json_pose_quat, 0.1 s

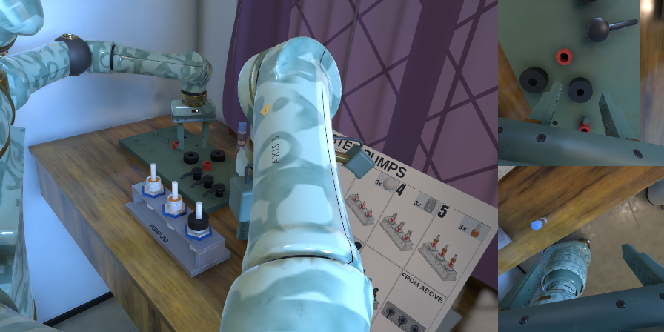R 441 -234 283, 0 0 -100, 0 -100 0, 110. L 557 446 81, 0 0 -100, -99 10 0, 54. Base. Camera 259 -546 614, 37 78 -50, 92 -39 8
{"right": {"position": [0.441, -0.234, 0.283], "rotation": [0.000, -1.000, 0.000, 0.001], "gripper": 0.110}, "left": {"position": [0.557, 0.446, 0.081], "rotation": [0.000, 0.670, -0.742, 0.001], "gripper": 0.054}, "base": [0.000, 0.000, 0.000]}

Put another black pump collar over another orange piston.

{"right": {"position": [0.441, -0.233, 0.283]}, "left": {"position": [0.560, 0.460, 0.069], "rotation": [-0.003, 0.685, -0.728, 0.004]}}
